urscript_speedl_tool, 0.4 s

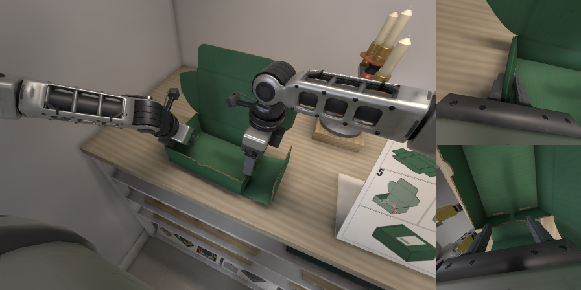R 93 393 311, -2 100 0, 48 1 88, 75. L -95 442 437, 26 81 52, 87 4 -49, 22. Base. Head 24 48. Camera 475, 0 74 67, 100 0 0

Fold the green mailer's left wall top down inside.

speedl(in_tool([0.000, 0.000, 0.000, 0.00, 0.00, 0.00]), a=5) # right
rq_move(80) # right
speedl(in_tool([-0.003, -0.016, 0.004, 0.08, 0.00, 0.05]), a=5) # left
rq_move(255) # left
set_base([0.000, 0.000, 0.000])
set_head([0.00, 0.00])
